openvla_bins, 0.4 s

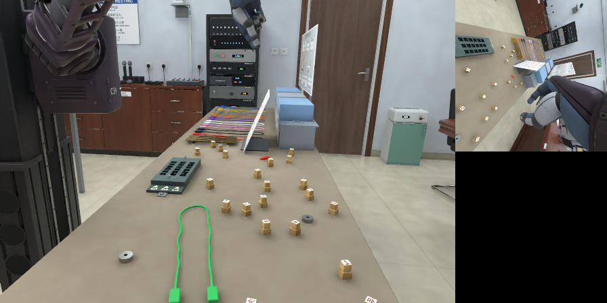R 58 -234 683, 44 85 29, -8 -28 96, 11, tips 12 22 104, 13 56 105, 5 36 63, -8 34 55, -18 33 50. Base. Camera 359, 1 -96 -28

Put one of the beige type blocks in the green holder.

127 128 128 128 128 128 34 128 128 128 128 128 128 128 128 128 128 128 128 128 128 128 148 109 139
